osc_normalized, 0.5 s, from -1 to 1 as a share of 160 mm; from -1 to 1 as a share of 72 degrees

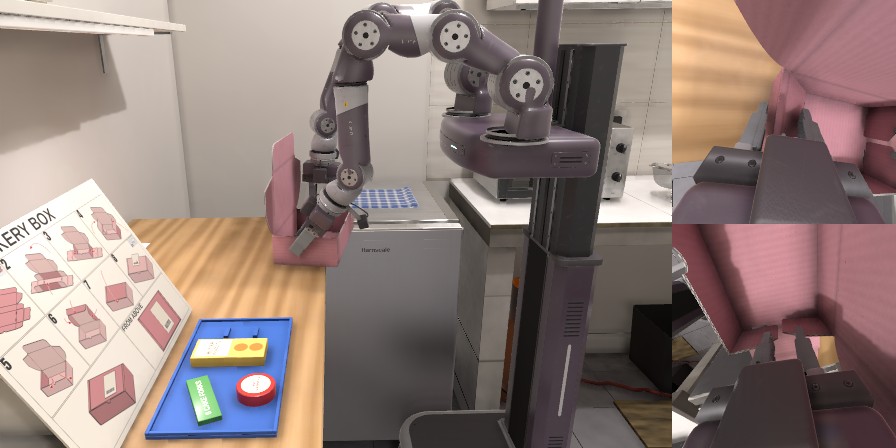R 455 -103 973, 6 0 -100, 98 -16 6, 31. L 503 99 951, 57 -26 -78, -18 -97 19, 45. Base. Camera 430 1230 1378, -1 -95 -32, -100 2 -1

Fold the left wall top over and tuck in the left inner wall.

[-0.001, -0.004, 0.000, 0.000, 0.000, 0.000, 0.32, 0.004, 0.025, -0.125, 0.128, -0.020, 0.001, 0.45, 0.000, 0.000, 0.000]
